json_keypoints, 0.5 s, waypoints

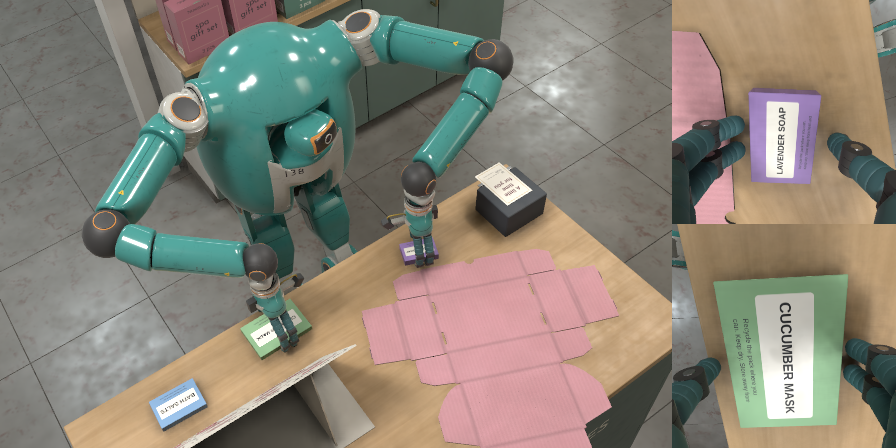R 418 -260 20, -1 0 -100, 100 6 -1, 100, tips 0 -61 146, 12 57 147, -12 57 147. L 420 116 22, 0 1 -100, -94 34 0, 66, tips 0 44 146, 12 -39 147, -12 -39 147. Base. Camera 1313 -516 1459, -57 28 -77, 52 85 -8
{"right": {"points": [418.8, -259.3, 139.8, 357.9, -263.1, 20.2, 477.9, -256.5, 19.3], "thumb": [0.0, -60.7, 146.1], "index": [11.5, 56.6, 146.7], "middle": [-11.5, 56.6, 146.7]}, "left": {"points": [420.4, 115.2, 142.5, 379.8, 131.1, 22.6, 460.8, 101.3, 22.3], "thumb": [0.0, 44.1, 146.2], "index": [11.5, -39.3, 146.9], "middle": [-11.5, -39.3, 146.9]}, "base": [0.0, 0.0, 0.000]}

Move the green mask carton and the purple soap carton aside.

{"right": {"points": [418.8, -259.4, 139.7, 365.7, -262.8, 20.1, 470.2, -256.9, 19.3], "thumb": [0.0, -53.6, 145.7], "index": [11.5, 47.4, 146.6], "middle": [-11.5, 47.4, 146.7]}, "left": {"points": [420.5, 115.3, 142.7, 387.8, 128.2, 22.8, 453.1, 104.2, 22.6], "thumb": [0.0, 35.6, 146.2], "index": [11.5, -30.2, 146.9], "middle": [-11.5, -30.1, 146.9]}, "base": [-0.1, 0.2, 0.000]}
